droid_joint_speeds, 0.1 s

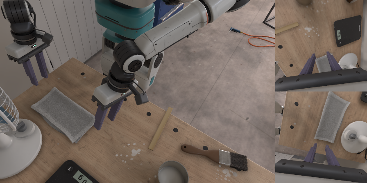R joints 97 9 -96 70 -87 84 -38, 551 -17 93, 11 0 -99, 98 15 11, 38. L joints -50 131 36 94 -64 50 -69, 550 308 104, 27 -16 -95, 95 -10 29, 50. Torso joints 383. Camera 769 559 665, -53 -33 -78, -57 82 5

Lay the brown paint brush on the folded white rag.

[0.08, 0.47, 0.05, 0.70, 0.13, 0.12, 0.21, 0.70, 0.39, -0.63, -0.20, 0.16, -0.33, 0.41, 0.11, 0.55, 0.001]
